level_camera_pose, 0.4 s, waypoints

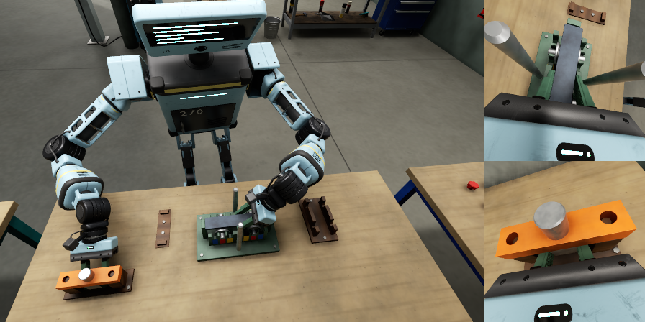R -387 766 178, 11 58 -80, -99 0 -13, 38. L 25 693 349, -62 78 -8, -13 0 99, 38. Base. Camera 797, 3 76 65, 100 -4 0
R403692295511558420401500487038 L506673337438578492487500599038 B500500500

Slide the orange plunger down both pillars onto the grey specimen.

R403692295510559420401500487028 L507673337438578492487500599028
